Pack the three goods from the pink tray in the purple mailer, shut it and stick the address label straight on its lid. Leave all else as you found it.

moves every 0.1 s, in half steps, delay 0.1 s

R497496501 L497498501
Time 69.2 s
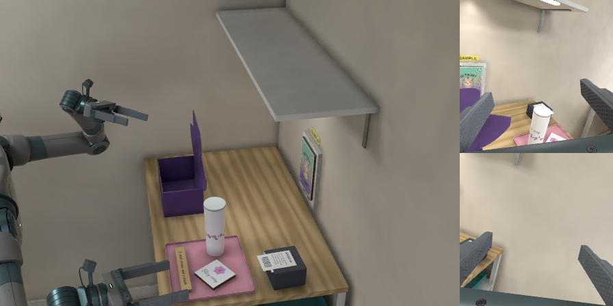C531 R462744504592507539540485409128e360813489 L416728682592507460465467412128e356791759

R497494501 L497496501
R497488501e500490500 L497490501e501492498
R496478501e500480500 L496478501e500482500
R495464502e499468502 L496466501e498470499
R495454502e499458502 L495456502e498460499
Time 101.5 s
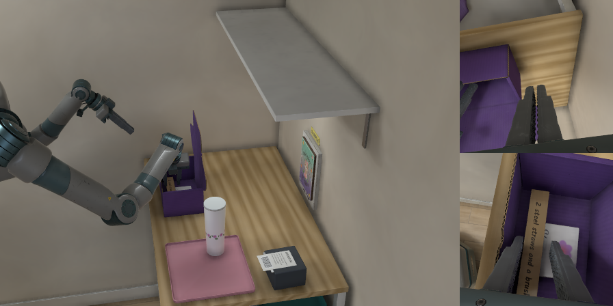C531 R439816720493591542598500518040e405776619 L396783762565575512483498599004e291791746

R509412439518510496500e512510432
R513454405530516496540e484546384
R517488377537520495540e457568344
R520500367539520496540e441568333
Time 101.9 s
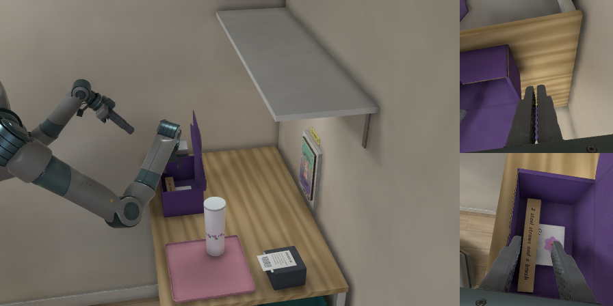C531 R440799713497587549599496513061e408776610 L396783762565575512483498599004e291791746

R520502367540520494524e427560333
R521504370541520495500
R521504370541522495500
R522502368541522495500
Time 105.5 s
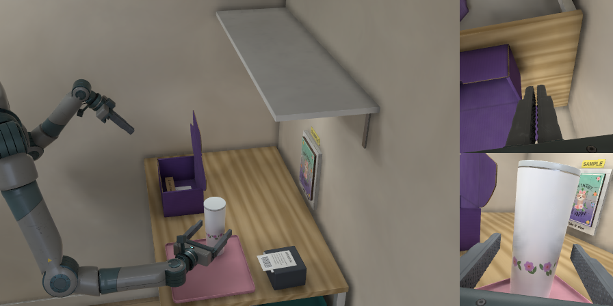C531 R484810639547503588588500453104e368798565 L396783762565575512483498599004e292791746

R497498501500500500460
R498498499500500500460
R498498499500500500467
hold
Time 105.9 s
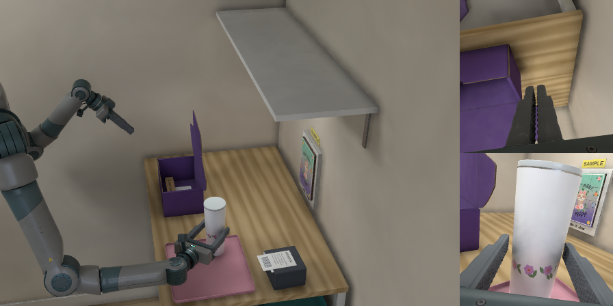C531 R484810639547504588588500453067e369798565 L396783762565575512483498599004e292791746

hold
R498498499500500500493
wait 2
R497470501
R491444504496500500500
R467436518485496499500
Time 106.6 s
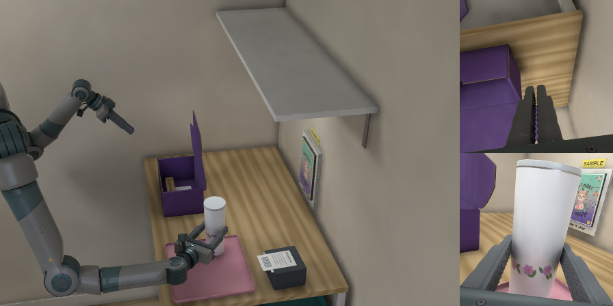C531 R484808639547504588588500453067e369798565 L396783762565575512483498599004e292791746

R433454534470492500500
R402480554457490499500
R384496566445486500500e494474431
R381502576439484499500e514482466
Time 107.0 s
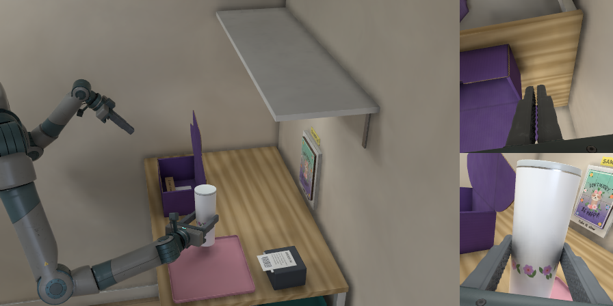C531 R473802646544521587590492457067e367795553 L396783762565575512483498599004e292791746

R394502581436484499500
R416498586434484500500
R438490589433486502500
R462482591433486502500
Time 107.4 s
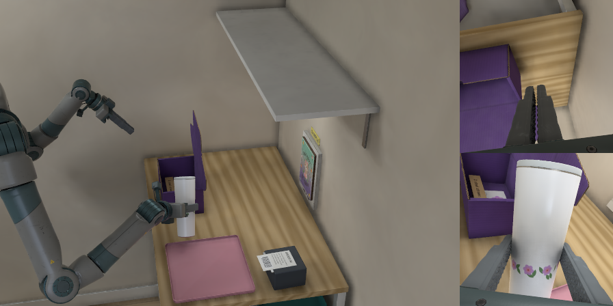C531 R456803660535553577594479472067e370793552 L396783762565575512483498599004e292791746

R477476592433486502500
R487470598434484500500
R493468604434484500500
R494470611436486501500
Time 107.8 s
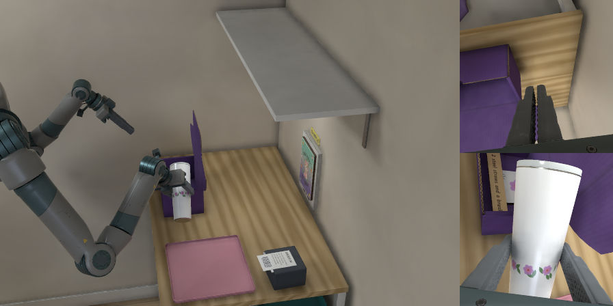C531 R452799677529580553595472490067e392789573 L396783762565575512483498599004e292791746

R492472619438486500500
R486478625445488500500e564412695
R483484627454490500500e539412683
R482492629464492499500
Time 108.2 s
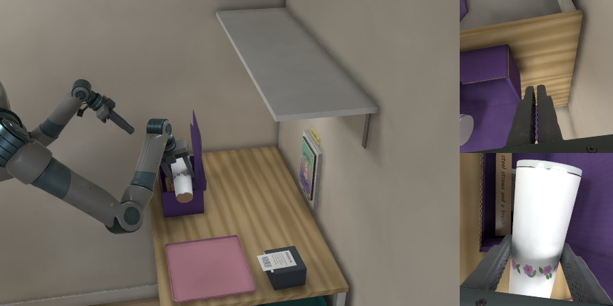C531 R452796697525594523596473507067e409775607 L396783762565575512483498599004e292791746

R481498626470492500500
R483502609478494499500
R484502587484496500500
R490500552
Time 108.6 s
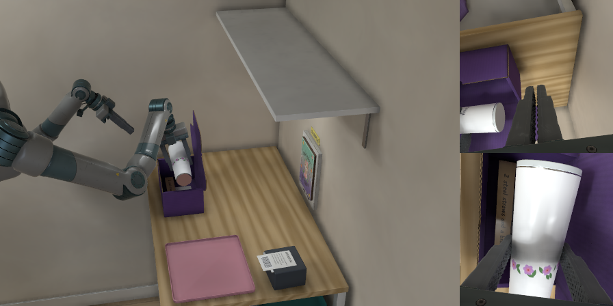C531 R449796718524597506596475516067e411762635 L396783762565575512483498599004e291791746

R495498522498498499500
R499498502
hold
hold
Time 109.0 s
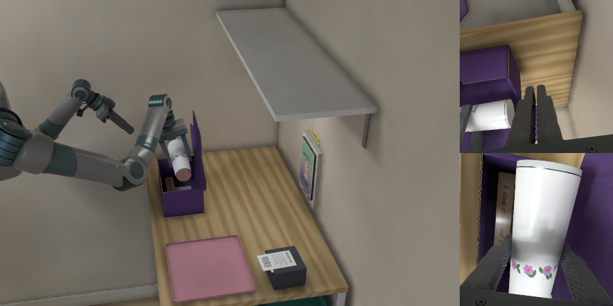C531 R448797723524597504595475517067e409758643 L396783762565575512483498599004e291791746

hold
R502526496499500506500
R507554495500500513500e501498503
R512582491498500520500
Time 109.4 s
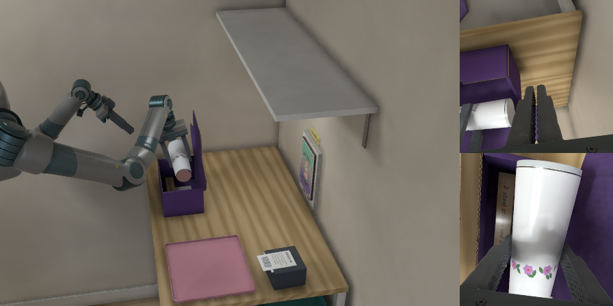C531 R449799723523597503596477517067e409758643 L396783762565575512483498599004e291791746

R512592491498500520500
R507592492498500517500
R500588496499500515500
R497576496499500511500
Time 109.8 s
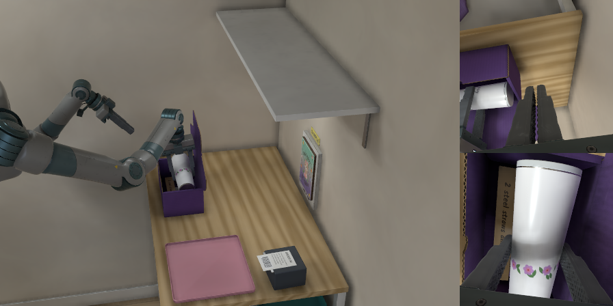C531 R451815722511599502598489518067e408758644 L396783762565575512483498599004e291791746

R496562495
R496544495500500504500
R498530495
hold
